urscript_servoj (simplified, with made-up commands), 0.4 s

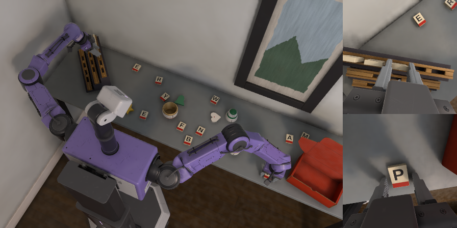R joints 123 34 -42 79 43 -51 -57, 367 -654 13, 0 0 -100, -2 -100 0, 54. L joints 99 68 78 73 -43 -81 -25, 602 438 155, 30 -33 -89, -75 -66 0, 35. Torso joints 675. Base. Camera -309 -397 1595, 44 18 -88, 41 -91 2
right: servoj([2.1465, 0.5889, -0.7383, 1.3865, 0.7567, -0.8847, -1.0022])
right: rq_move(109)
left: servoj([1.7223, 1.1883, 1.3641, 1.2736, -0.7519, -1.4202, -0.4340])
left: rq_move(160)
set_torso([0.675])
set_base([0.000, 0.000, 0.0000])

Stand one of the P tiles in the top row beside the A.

right: servoj([2.1408, 0.5791, -0.7386, 1.3918, 0.7546, -0.8722, -1.0006])
right: rq_move(217)
left: servoj([1.7176, 1.1884, 1.3615, 1.2735, -0.7545, -1.4105, -0.4404])
left: rq_move(120)
set_base([0.000, 0.000, -0.0001])
